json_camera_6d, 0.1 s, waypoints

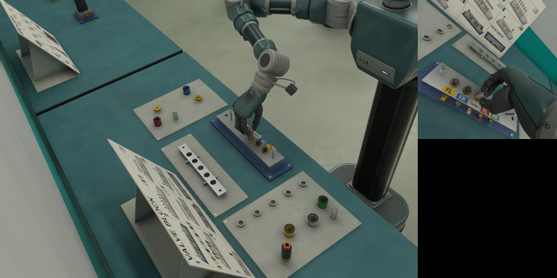R 130 -31 1211, 10 69 71, -83 45 -32, 12, tips 15 31 125, 24 59 126, 6 57 125, -10 42 60, -22 40 54. Base. Camera 1733, -11 -70 -71
{"arm": {"position": [0.130, -0.031, 1.211], "rotation": [0.542, 0.562, -0.625, -0.834, 0.451, -0.317], "gripper": 0.012, "thumb": [0.015, 0.031, 0.125], "index": [0.024, 0.059, 0.126], "middle": [0.006, 0.057, 0.125], "ring": [-0.010, 0.042, 0.060], "little": [-0.022, 0.040, 0.054]}, "base": [0.000, 0.000, 0.000]}

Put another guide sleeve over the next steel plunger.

{"arm": {"position": [0.129, -0.038, 1.204], "rotation": [0.542, 0.556, -0.630, -0.834, 0.450, -0.320], "gripper": 0.016, "thumb": [0.015, 0.029, 0.125], "index": [0.024, 0.062, 0.126], "middle": [0.006, 0.059, 0.125], "ring": [-0.010, 0.042, 0.060], "little": [-0.021, 0.040, 0.054]}, "base": [-0.001, -0.001, -0.001]}
